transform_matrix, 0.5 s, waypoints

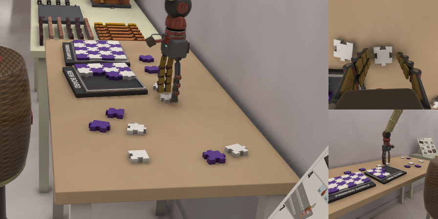R 636 0 34, 0 0 -100, 10 -99 0, 66. Base. Camera 59 -1533 659, 32 86 -39, 95 -31 9
matrix: 0.995 0.104 -0.004 0.636 0.104 -0.995 0.000 0.000 -0.004 -0.001 -1.000 0.034; gripper: 0.066
base: 0.000 0.000 0.000

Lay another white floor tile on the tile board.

matrix: 0.994 0.113 -0.004 0.636 0.113 -0.994 -0.001 0.000 -0.004 0.000 -1.000 0.029; gripper: 0.040
